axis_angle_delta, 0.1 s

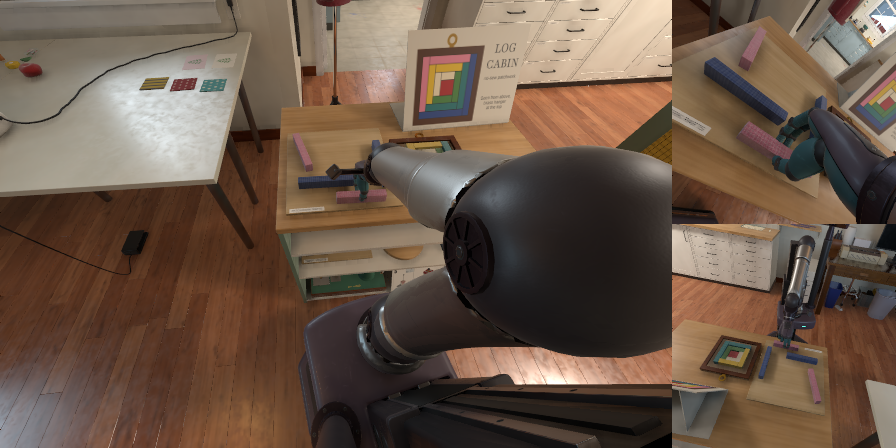R 426 -61 40, 0 0 -100, 98 -18 0, 19, tips 15 29 124, 23 63 125, 6 63 125, -10 42 56, -22 42 51. Base. Camera 9 134 560, 53 -15 -83, -28 -96 0

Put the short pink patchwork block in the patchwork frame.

position: 0.0 -0.1 1.6; rotation: 0.73 -0.67 0.11 0.1; gripper: 0.5; thumb: 0.1 1.3 -0.3; index: -0.1 -0.6 -0.2; middle: 0.0 -0.7 -0.3; ring: 0.0 0.0 0.0; little: 0.1 -0.1 0.1
